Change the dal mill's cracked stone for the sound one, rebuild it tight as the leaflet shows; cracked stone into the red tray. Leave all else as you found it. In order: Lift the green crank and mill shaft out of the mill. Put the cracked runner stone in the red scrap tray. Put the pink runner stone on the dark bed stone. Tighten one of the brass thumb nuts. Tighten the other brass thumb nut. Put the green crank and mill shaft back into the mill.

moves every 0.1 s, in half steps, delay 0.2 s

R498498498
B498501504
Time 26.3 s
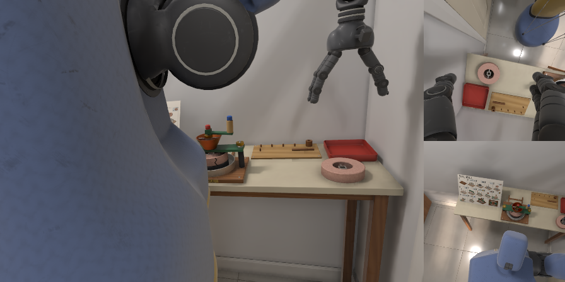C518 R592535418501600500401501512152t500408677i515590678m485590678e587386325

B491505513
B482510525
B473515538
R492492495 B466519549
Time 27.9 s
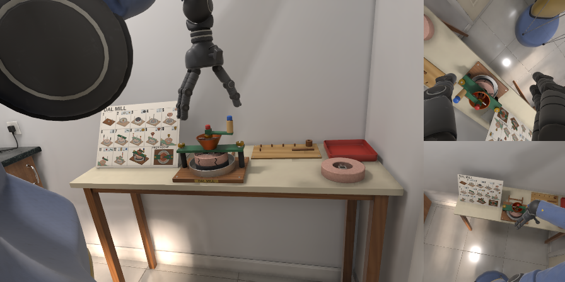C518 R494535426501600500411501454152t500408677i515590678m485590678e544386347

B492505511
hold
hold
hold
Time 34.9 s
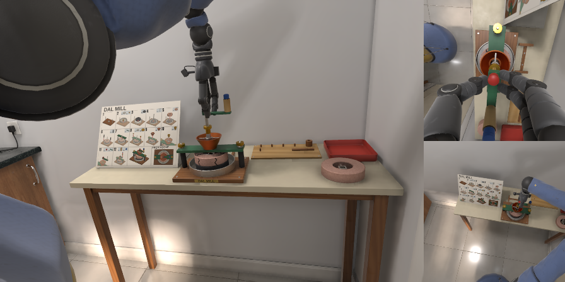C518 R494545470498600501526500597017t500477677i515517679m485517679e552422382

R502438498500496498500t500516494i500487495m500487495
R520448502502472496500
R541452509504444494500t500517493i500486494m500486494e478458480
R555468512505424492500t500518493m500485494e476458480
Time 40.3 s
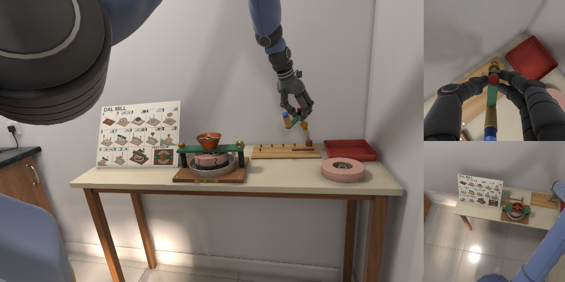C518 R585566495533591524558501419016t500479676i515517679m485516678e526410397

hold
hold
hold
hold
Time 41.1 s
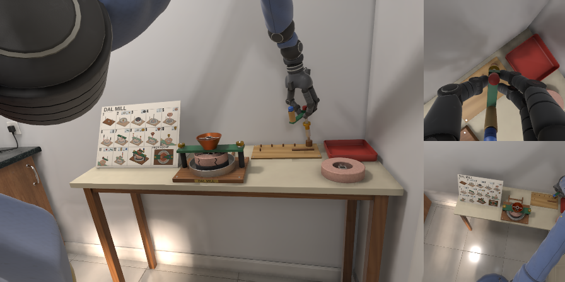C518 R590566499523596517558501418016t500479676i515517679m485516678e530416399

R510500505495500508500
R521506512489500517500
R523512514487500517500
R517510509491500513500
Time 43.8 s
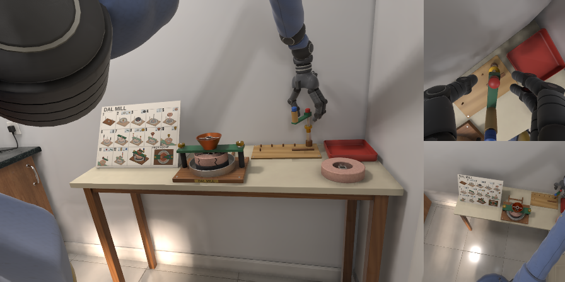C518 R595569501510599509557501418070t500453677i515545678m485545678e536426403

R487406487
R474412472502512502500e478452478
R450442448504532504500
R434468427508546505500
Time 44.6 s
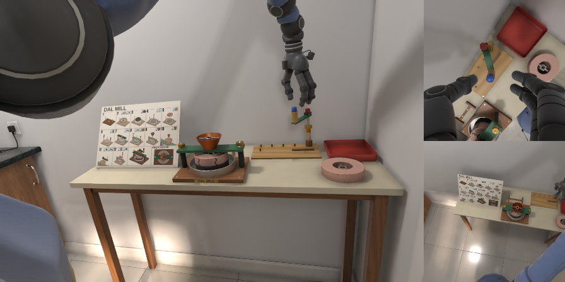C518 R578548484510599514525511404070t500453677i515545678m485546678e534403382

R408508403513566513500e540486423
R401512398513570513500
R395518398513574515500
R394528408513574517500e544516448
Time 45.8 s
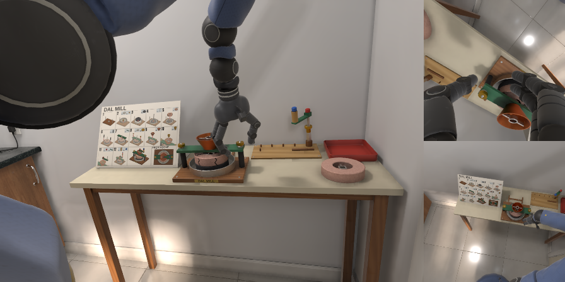C518 R513573440510594532403517482070t500453677i515545678m485546678e556409359

R424562504512552519500e513600585
R455542520507534513500
R486518531
R505500534502502502500
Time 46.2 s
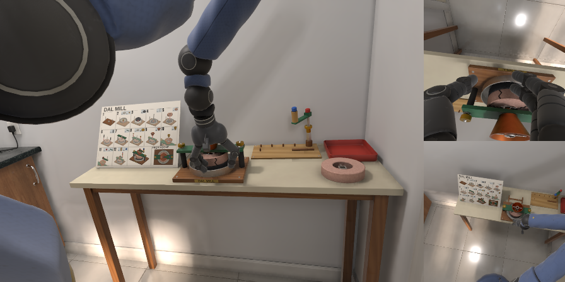C518 R495588439510593535403502523070t500453677i515545678m485546678e558428379

R509492531
R507490532
R507490534
R509492537
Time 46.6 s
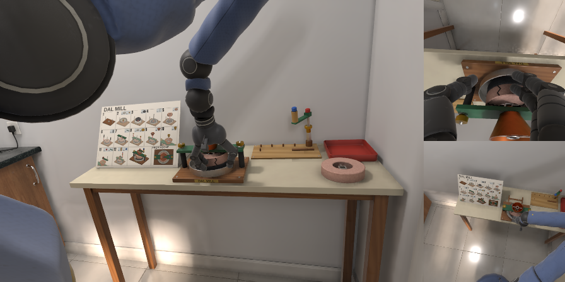C518 R496589447510593536403500526070t500453677i515545678m485546678e559434383

R509498535
R508500527
R505500518
R503500508
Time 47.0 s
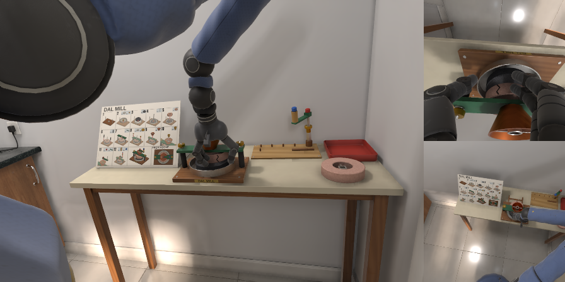C518 R497589454509593536403500525070t500453677i515545678m485546678e560435383

hold
R497496486
R493496468e498492498
R493496468
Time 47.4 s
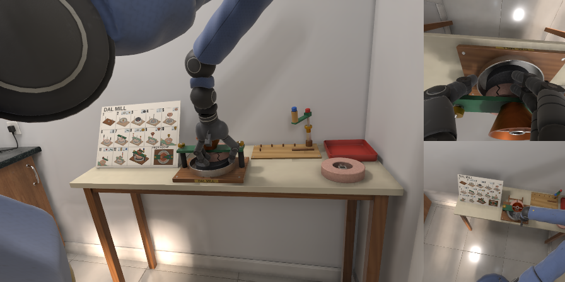C518 R498589456509593536403500525070t500453677i515545678m485546678e560436384

hold
hold
R498496498
hold
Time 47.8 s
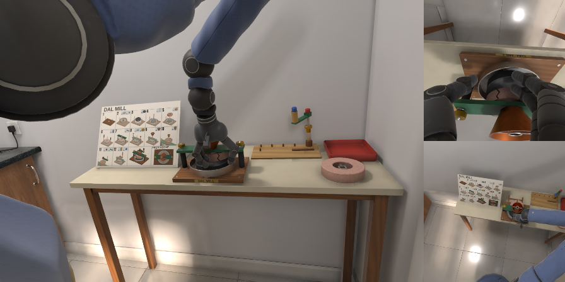C518 R497589452510593536403500526070t500453677i515545678m485546678e559434383

hold
R488476497492500503500t500498500i500502500m500501500
R478452498484502505500t500490500i500510500m500510500
R468430499478502506500t500482500i500518500m500518500
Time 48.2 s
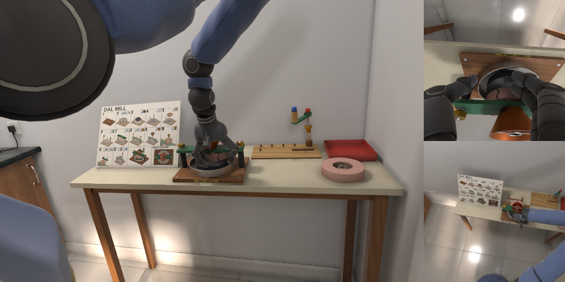C518 R497589452509593536403500526070t500453677i515545678m485546678e559434383

R462422505472504506500t500476500i500524500m500524500e474458500
R473430534469504509500t500474500i500526500m500526500e467472517
R487446565467504509500t500477500i500525500m500524500e465492537
R505470582471504508500t500487500e470520553
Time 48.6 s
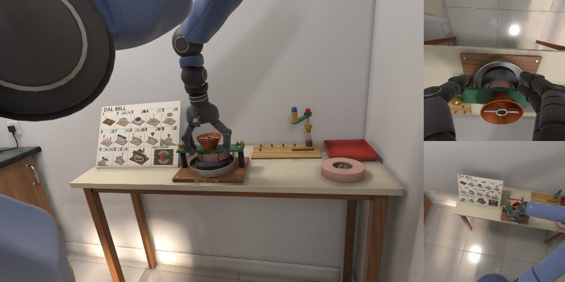C518 R490574453505598519404500528113t500431677i515567679m485567679e555426382

R513490585477506508500t500492499m500507499e475536558
R519498581480506506500t500495499e465530561
R518498573482504503500m500501500
R514496569484502503500t500499500
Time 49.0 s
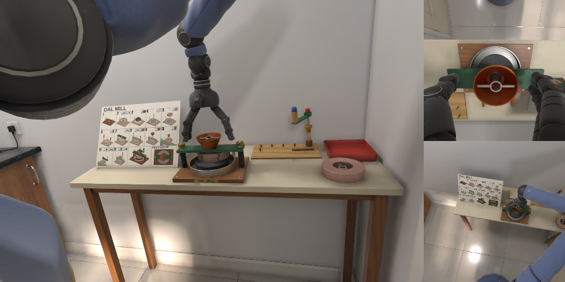C518 R491570470499600498405500531152t500413677i515588678m485587678e548427392

R513512561486502503500t500501500
R512542543488502503500
R508566521
R502570502498502500500
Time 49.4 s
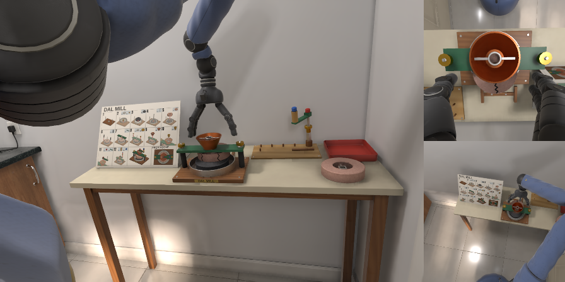C518 R494572484496599485406501533152t500411676i515588678m485588678e537430405

R499558488
R495540484
R495522488
R498508494
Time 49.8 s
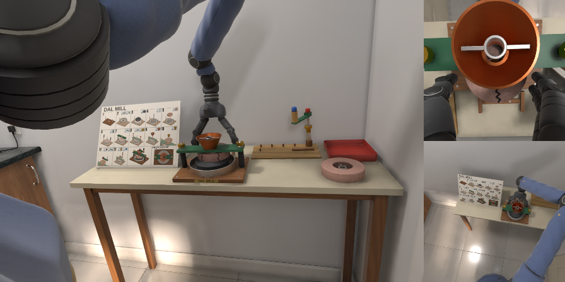C518 R495587485496598482406502534152t500411676i515588678m485588678e533439412

hold
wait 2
Rt500508500i500493500m500493500
Rt500513500i500489500m500488500
Rt500511500i500489499m500489499
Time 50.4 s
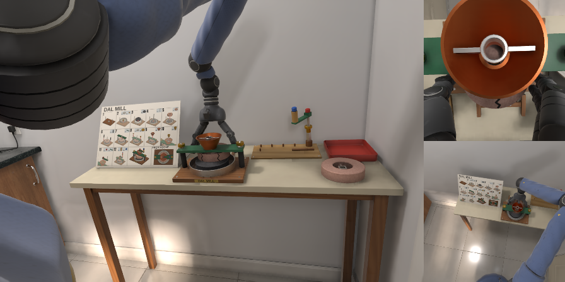C518 R494589484496598483406502534152t500411676i515588678m485588678e534441413

Rt500508500i500490499m500490499
Rt500505500i500489500m500489500
Rt500505500i500501500m500488500
Rt500504502i500491502m500493501
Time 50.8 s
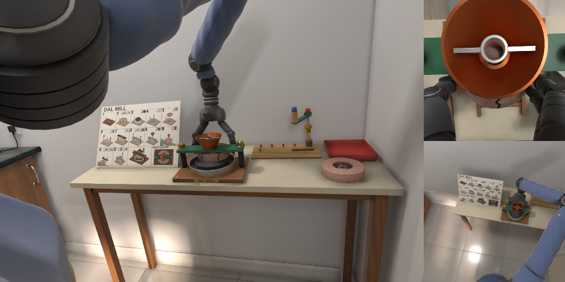C518 R494589484496598483406502534127t500425677i515575678m485574678e534441413

Rt500518504i500480503m500485502
Rt500531503i500470502m500475502
hold
R502498504t500534500i500468500m500473500
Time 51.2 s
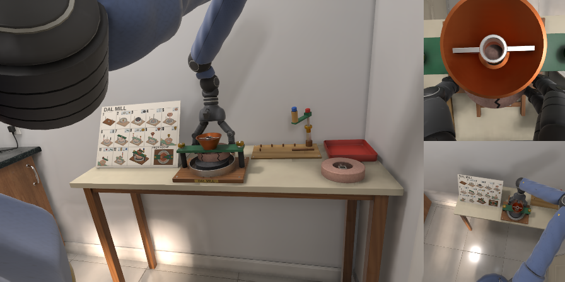C518 R494589485496598483406502534122t500426678i515573678m485569678e534440413

R508498519
R511496539i500469500
R512496555
R515492565
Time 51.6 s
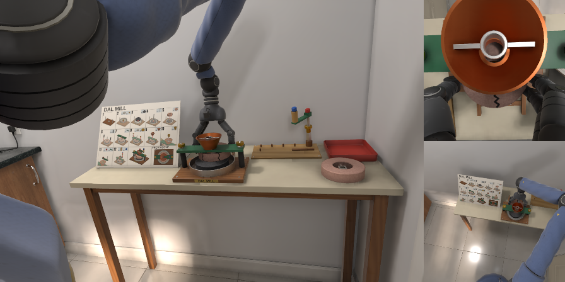C518 R495589486496598483406502534120t500426678i515572678m485567679e533441414

R519482565502498502500
R529462558
R542434545502496500500
R560410521502494500500
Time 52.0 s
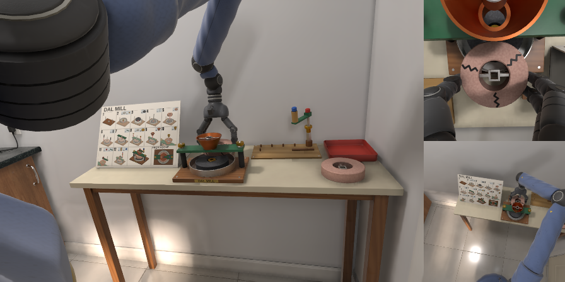C518 R499589500496598482406502534121t500426678i515572678m485566679e525442420

R581412489502492500500
R599428462500492500500e525468468
R604440449500490498500e529470464
R601448438500486498500e521458460
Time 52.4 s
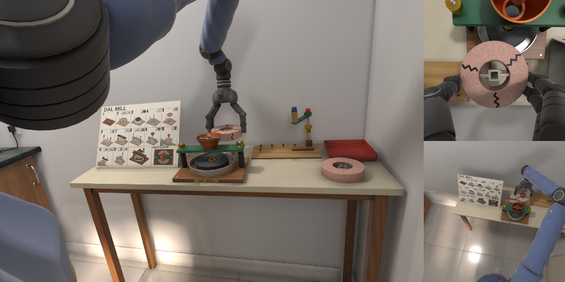C518 R512574505496599483405501530120t500426678i515572678m485566679e526436416

R594462418498480498500e505440457
R588474403498474498500e510442451
R583484391500472498500e524456446
R581494387500470498500e528466446
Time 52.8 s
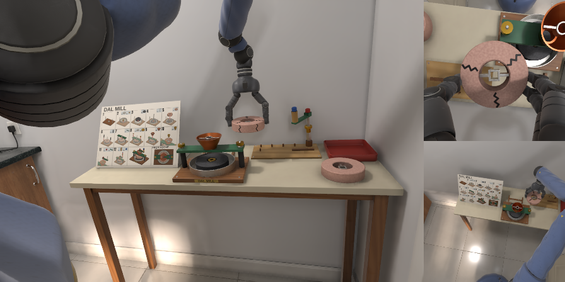C518 R534566492497599483402500519120t500426678i515572678m485566679e533424403

R581498387498468498500e524470450
R584500397498464498500e515476461
R593506414498460498500e508484475
R603514433498458498500e504498494
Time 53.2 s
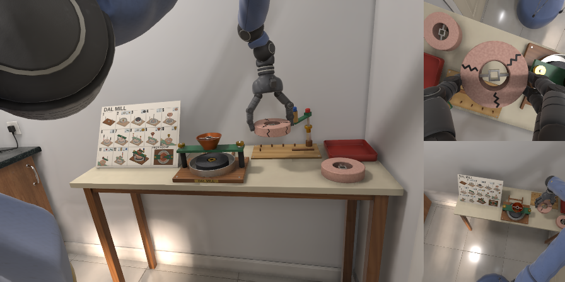C518 R552566468502599484400501496120t500426678i515572678m485566679e541414387

R613518457500454500500e503512510
R618524474500452500500e502524524
R619526486500452498500e505536534
R610524493500454496500e507542538
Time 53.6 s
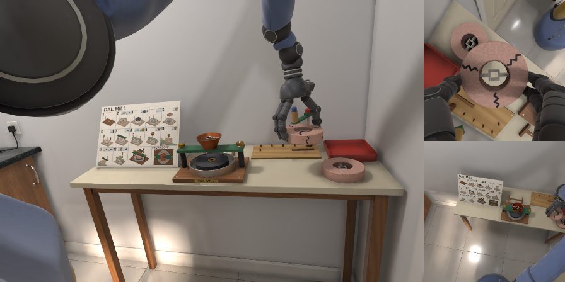C518 R574571453506599485407501464120t500426678i515572678m485566679e543410381

R590518495500462496500e507540534
R560508495500474496500e506534528
R526496498e505524518
R504490500502498498500e503516514
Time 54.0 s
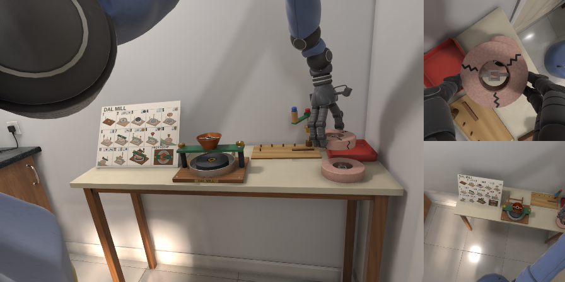C518 R599578451511599487424500435120t500426678i515571678m485566679e544416386

hold
hold
hold
R500490498500500498500
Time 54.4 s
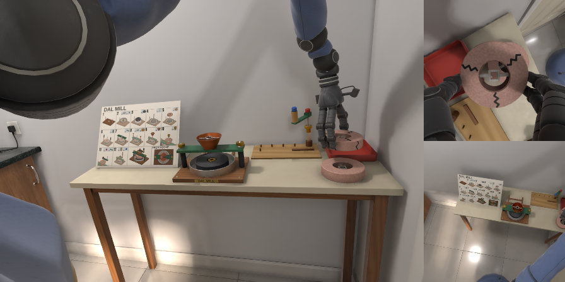C518 R602579451512599489428501431120t500426678i515572678m485566679e544417387

hold
hold
hold
R516496519500502498500
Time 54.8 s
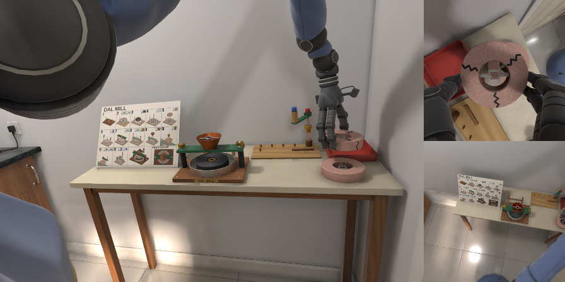C518 R602579451513599489428501431120t500426678i515572678m485566679e544417387

R536502543500504498500
R553508566500504498500
R563510579500504498500
R567510583500506498500
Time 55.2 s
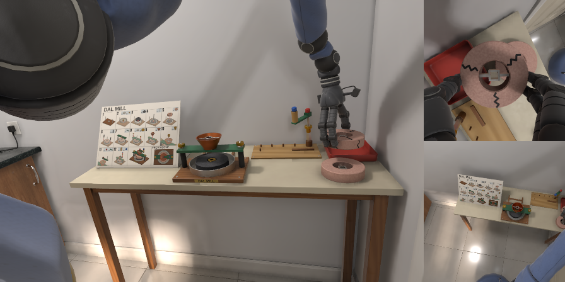C518 R607580458513598488426502432120t500426678i515572678m485566679e545421390

R563510579500506496500e524624552
R549522562502504496500
R535540541e521616536
R520550520e516600529
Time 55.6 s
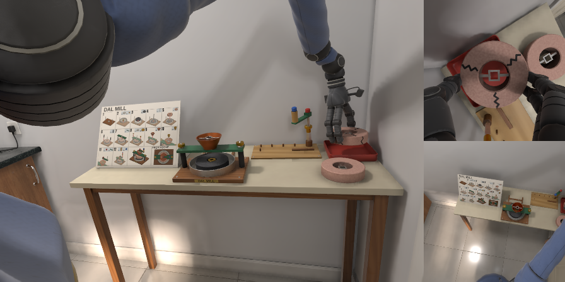C518 R621585476513598486424501435120t500426678i515571678m485566679e548441401

R506552504502502498500e512580521
R498538496e504558520
R496520496e499542516
R496504496e497530512
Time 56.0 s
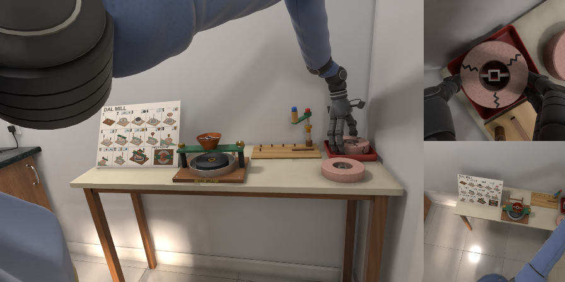C518 R626598480513598486423501437120t500426678i515572678m485566679e552459405

Re495526514
hold
hold
R498500496t500522501i500480501m500483500
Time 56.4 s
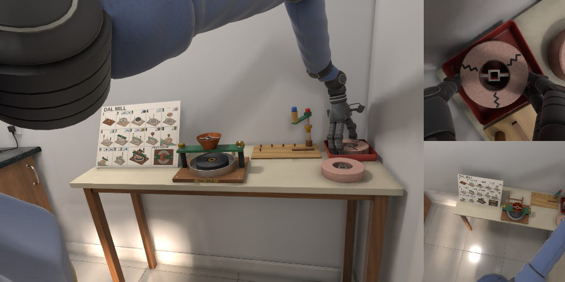C518 R626600480514598487423503437120t500426678i515572678m485566679e553461405

Rt500505501i500495501m500496501
Rt500499500i500501500m500501500
Rt500498500i500502500m500502500
Rt500497500i500503500m500503500
Rt500495500i500504500m500506500
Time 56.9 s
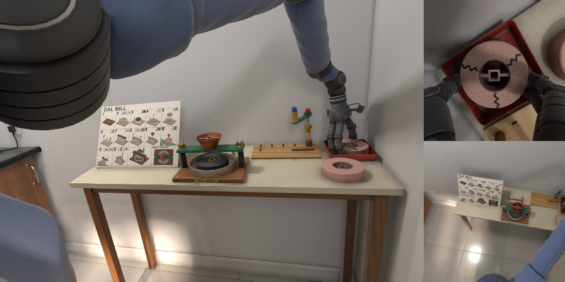C518 R625601480514598487423503437123t500425677i515573678m485568678e553461406

Ri500504500m500507500
Rt500496499i500501500
Rt500496498i500499500
hold
